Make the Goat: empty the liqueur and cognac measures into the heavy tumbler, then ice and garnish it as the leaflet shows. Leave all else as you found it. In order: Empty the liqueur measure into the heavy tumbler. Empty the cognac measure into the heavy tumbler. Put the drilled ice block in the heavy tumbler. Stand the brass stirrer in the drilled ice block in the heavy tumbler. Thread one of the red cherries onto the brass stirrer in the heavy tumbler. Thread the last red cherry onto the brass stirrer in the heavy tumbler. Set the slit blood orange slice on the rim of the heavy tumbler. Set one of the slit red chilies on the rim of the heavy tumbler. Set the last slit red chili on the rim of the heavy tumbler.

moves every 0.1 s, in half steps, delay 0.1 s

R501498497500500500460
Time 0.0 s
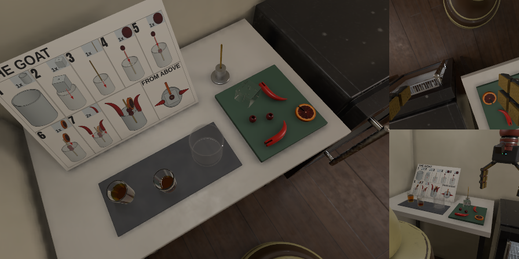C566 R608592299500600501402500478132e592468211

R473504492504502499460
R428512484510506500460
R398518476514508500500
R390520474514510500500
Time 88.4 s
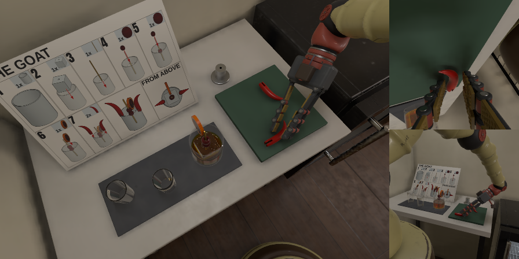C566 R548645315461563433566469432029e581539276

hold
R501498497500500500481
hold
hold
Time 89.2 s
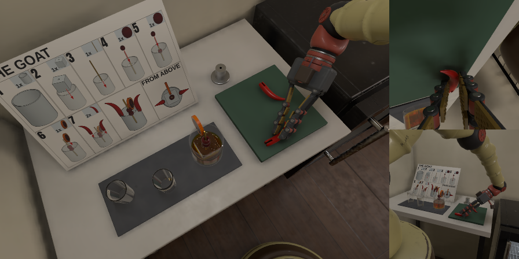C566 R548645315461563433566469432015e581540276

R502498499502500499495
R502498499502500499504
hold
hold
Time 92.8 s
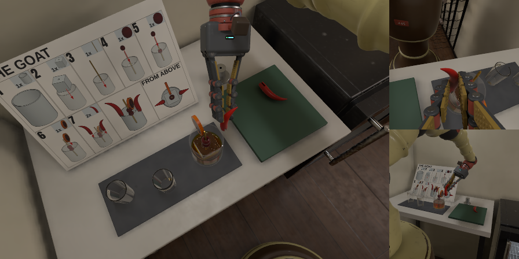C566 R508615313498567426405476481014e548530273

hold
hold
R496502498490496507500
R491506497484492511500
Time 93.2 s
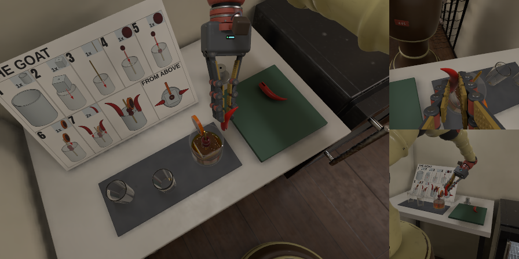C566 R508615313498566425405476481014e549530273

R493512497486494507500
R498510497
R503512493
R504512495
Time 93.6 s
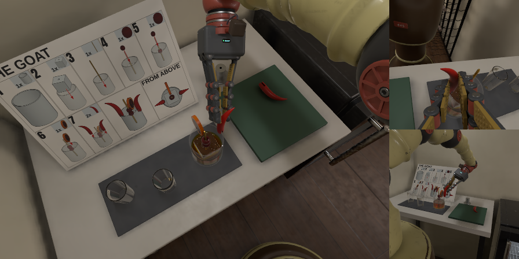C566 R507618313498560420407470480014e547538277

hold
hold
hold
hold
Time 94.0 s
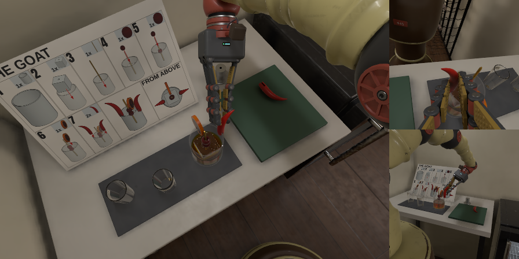C566 R507620313498560420407470480014e547539277

hold
hold
hold
hold
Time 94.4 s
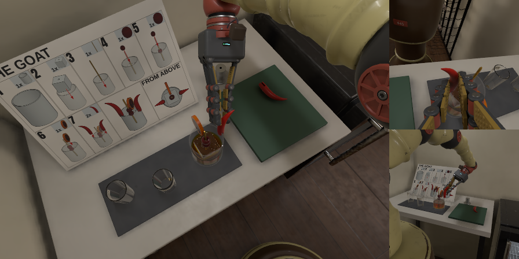C566 R507620313498560420407470480014e547539277

R504496495
hold
hold
hold
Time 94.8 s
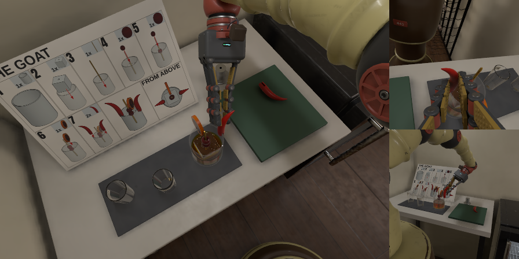C566 R507620313498560420407470480014e547539277

R502502499
R502510499
R502514496
R502512496
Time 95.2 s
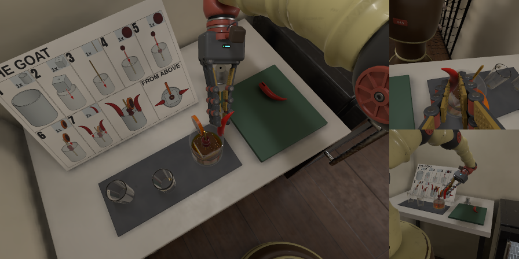C566 R507622313498560420407470480014e547541277

R502506496
hold
hold
R503498498
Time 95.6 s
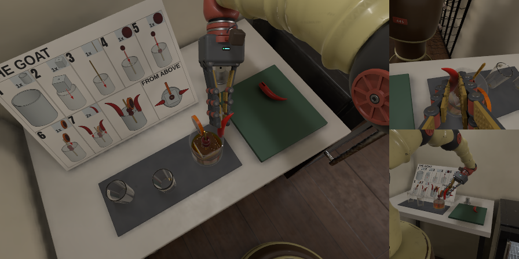C566 R507623313498560420407470480014e547541278

R503496498501500502514
R503496498501500502512
hold
hold
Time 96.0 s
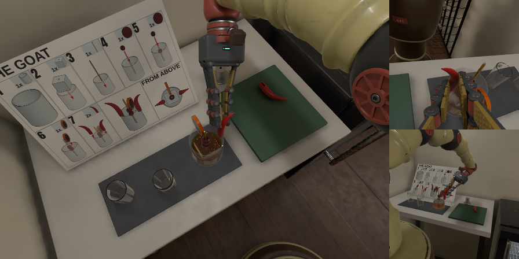C566 R507623313498560420407469480017e547541278

hold
hold
hold
hold
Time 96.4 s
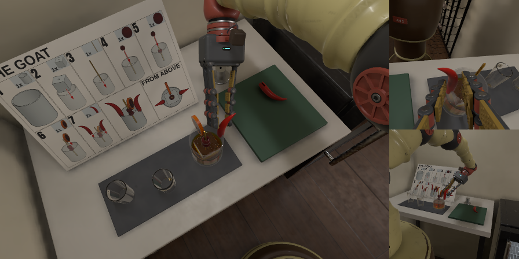C566 R507622313497560420407469480026e547541278

R503480508
R504462519
R504454524
R509458528503500501503
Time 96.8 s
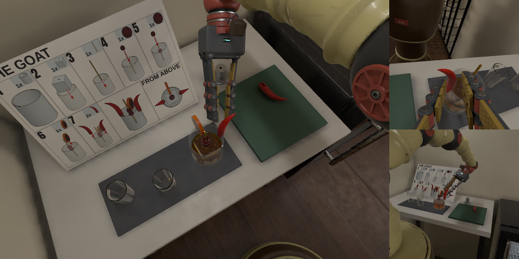C566 R507618316497560420407469480026e547541278

R520462535512500504500
R533474538523498508500
R543494531531496510500
R548516523534496510500
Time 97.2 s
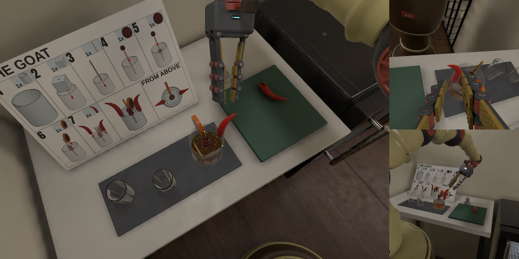C566 R513613324495571430409468474028e552533278

R546524521535496512500
R545526522537494511500
R545524522537494511500
R546524521538496513500
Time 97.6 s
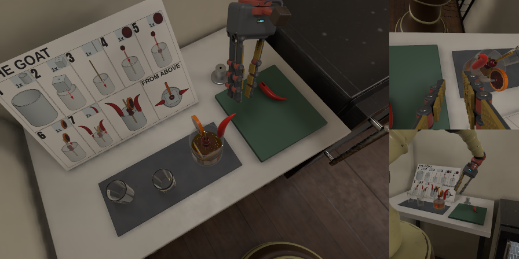C566 R522619330490586450413468463029e559520271

R546522521538496513500
R546522521537496511500
R545524522537496511500
R546524521537496511500
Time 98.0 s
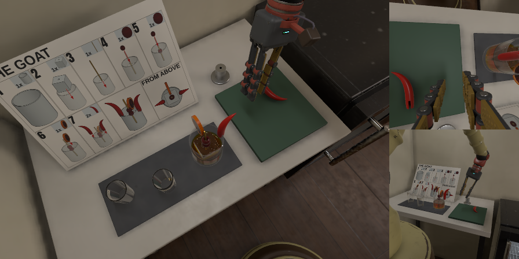C566 R531625335483595474417472452029e567511262

R546522521537496511500
R546522521537496511500
R544524521537496511500
R544524521537496511500
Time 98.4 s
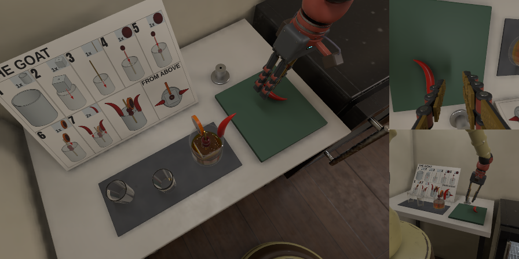C566 R540630339476597496420478444029e572506256

R545524522537496511500
R540518519531496510500
R525508507
R508500502506500501500
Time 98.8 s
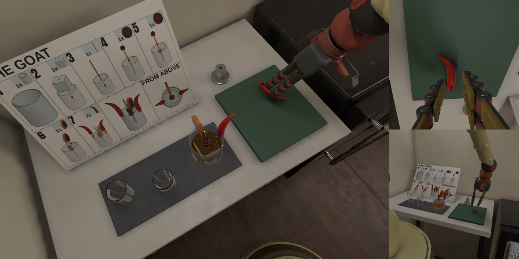C566 R548635344468593517423486437029e579505250

R500498500
hold
hold
hold
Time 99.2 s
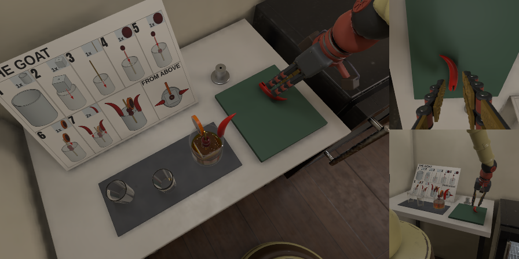C566 R548635344468593518423486437029e579506249

R501496497
hold
hold
R496518501
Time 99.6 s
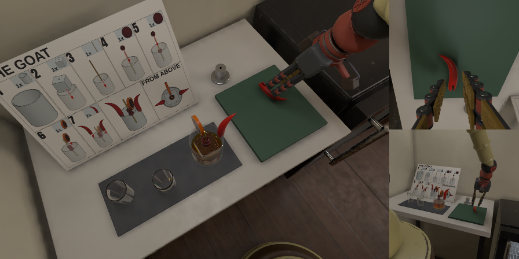C566 R548635344468593518423486438029e579505249

R491538504500498500500
R488548504
R491538504
R496520501
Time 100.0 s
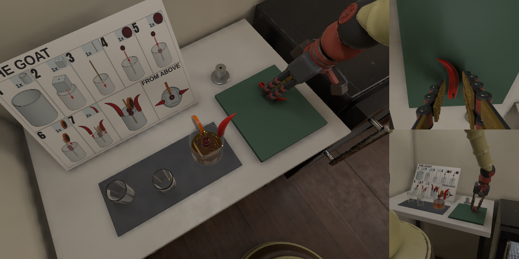C566 R545644345468593518424486437029e578511254

hold
hold
R501496497500500500481
hold
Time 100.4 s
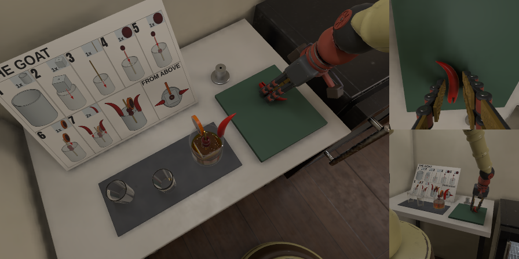C566 R545645345468593518424486437029e577512254

R502498499
hold
hold
hold
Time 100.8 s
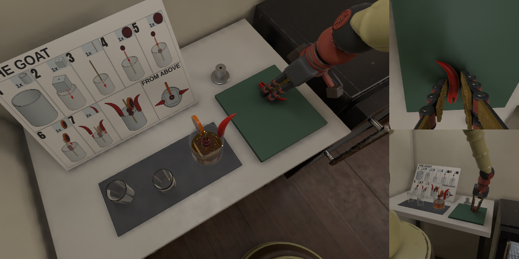C566 R545645345468593518424486437020e577512254

hold
hold
R502496499501500502493
R502496499501500502504
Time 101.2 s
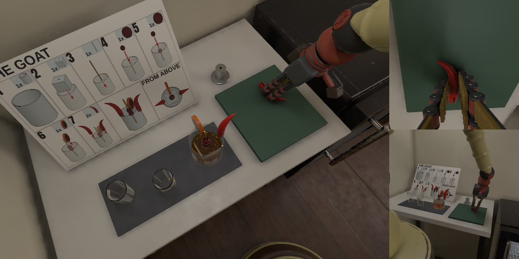C566 R545645345468593518424486437016e577512254

hold
hold
hold
hold
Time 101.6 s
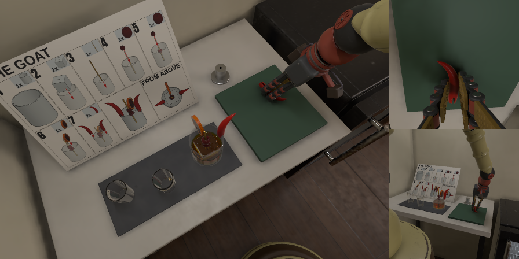C566 R545645346468593518424486437016e578512254

hold
hold
R508472480503504498500
R516452460506508498500
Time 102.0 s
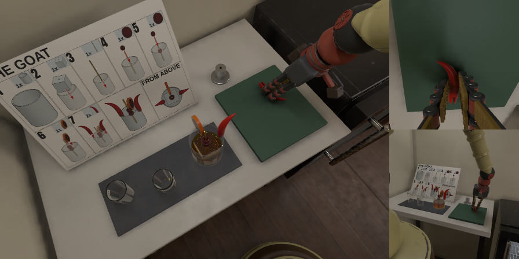C566 R545645345468593518424486437016e578512254

R523448431512512496500
R523464411517516496500
R506468403519520496500
R483466405519520496500
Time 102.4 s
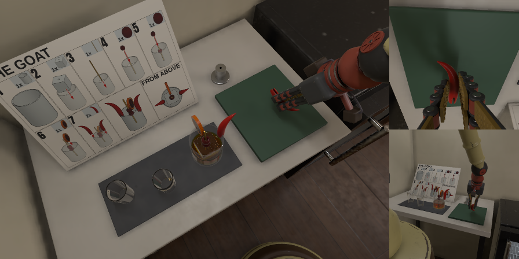C566 R549635327473590534416496446016e579498231

R460464411520520498500
R445464417520518501500
R433462425521516502500
R428462428522514504500
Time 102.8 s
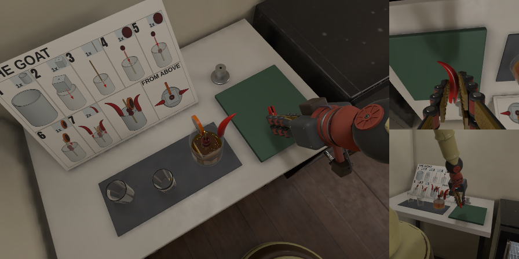C566 R538627309480583552409504459016e576490210

R428462431522514507500
R426462432523512508500e490490446
R425460430524510510500e493498451
R425460430527508511500e491502460
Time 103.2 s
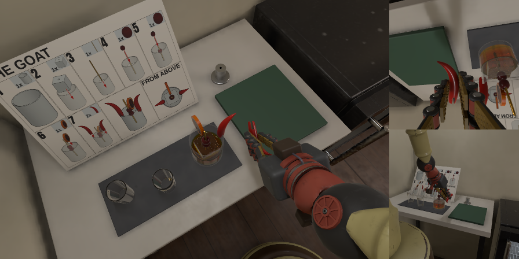C566 R522620294482571568405505469016e574487198

R421460438528506512500
R419466447527508518500
R444476468511526544500
R478490489491548572500
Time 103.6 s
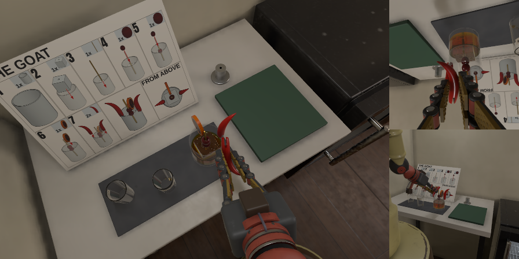C566 R507614283480557580403499477016e571488194

R500496500480558587500
R504496499478560591500
R502496499478560591500
R501496497478560588500e513518491
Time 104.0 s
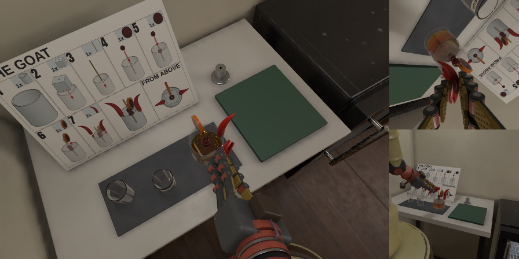C566 R506613283479556580429435527016e577495189

R502498499478562588500e500504500
R500498500478562588500e495498503
R502498499478562588500e498500501
R503496498480560590500e500500500
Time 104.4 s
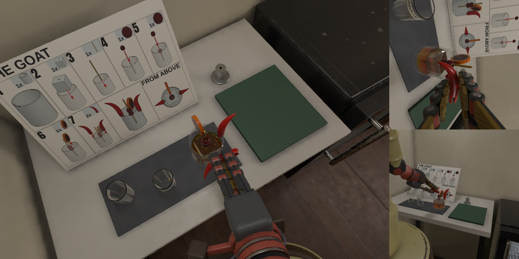C566 R506613283480556580500418557016e577496189

R503496498480560590500e498500501
R503496498478562588500e497500502
R502496499478562588500e497500502
R497496499482560586500e493502505
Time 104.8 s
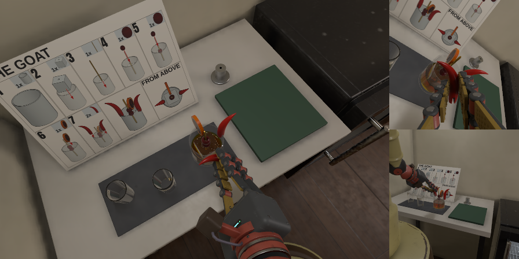C566 R506613283479556580571453551016e577496189

R471490503498538564500e471508515
R438486509519514538500e438518531
R422492535530500525500e411530550
R426506561529496521500
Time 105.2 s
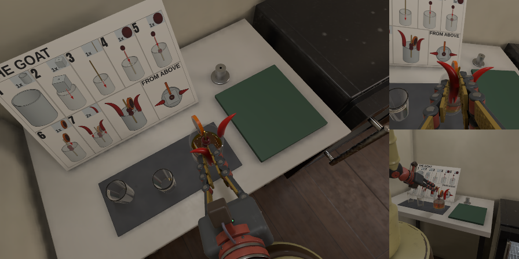C566 R495612286475542588591479536016e565499195

R453520552520496515500e437552546
R484526523510496508500e457534532
R501516502e474516518
R505504497501498502500e487508509
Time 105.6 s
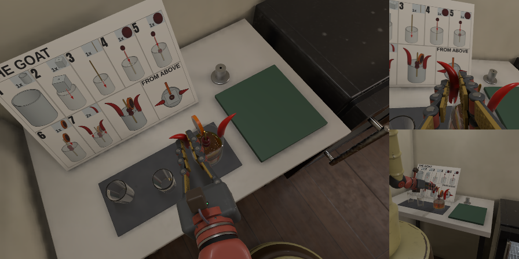C566 R488617293471531590592482536016e556506202

Re493504505
R503498501
hold
R506498501
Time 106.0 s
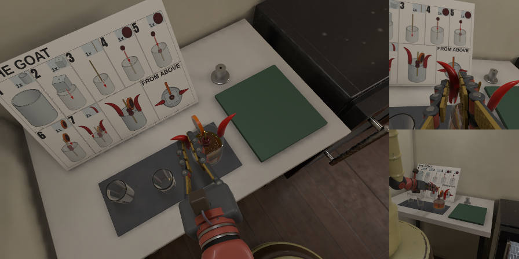C566 R488617293470531590592482536016e556507202

R511502502499500503500
R510506500
R507508500
R502512499
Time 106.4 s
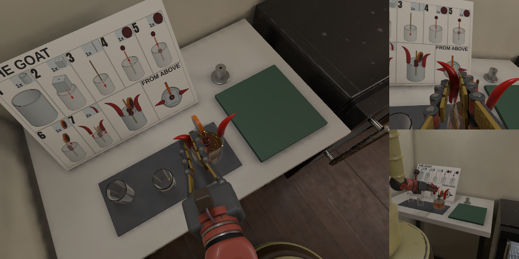C566 R490619294470531590592483536016e556508202

R502514499
R503510498
hold
hold
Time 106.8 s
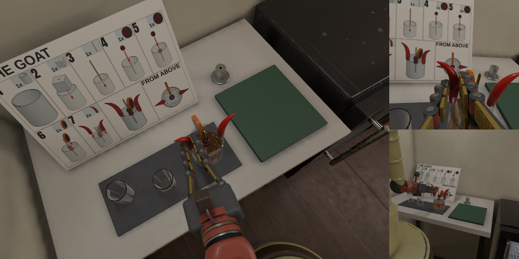C566 R489622294470531590592483536016e554509203

hold
hold
hold
hold
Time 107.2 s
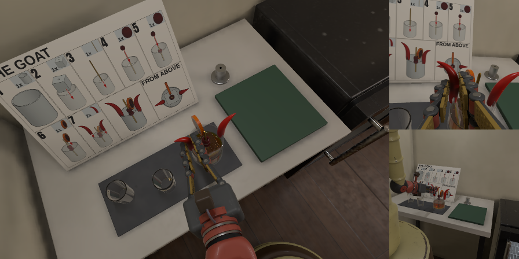C566 R490621294470531590592483536016e554509203

hold
R503502501
R504510499
R504514499
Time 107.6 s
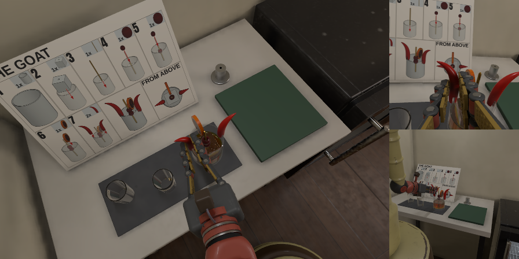C566 R490623294470531590592484536016e554510204

R504514499
hold
hold
hold
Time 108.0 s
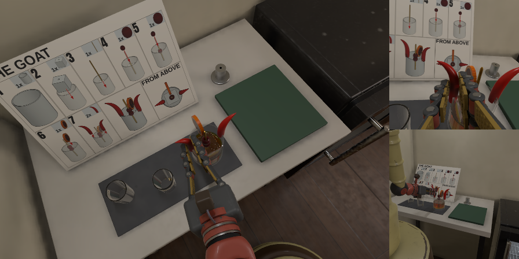C566 R489624294470531590592484536016e553512204

R504498499499500498514
R504496499499500498510
Re466484521
Re466486521
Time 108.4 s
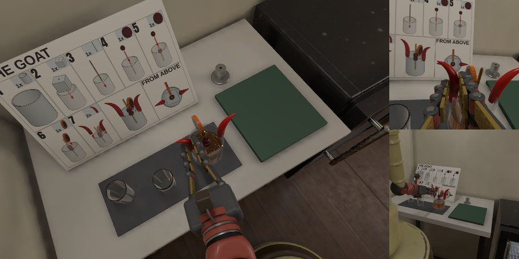C566 R490624294470531590592483536016e552511205

R503498501
hold
hold
hold
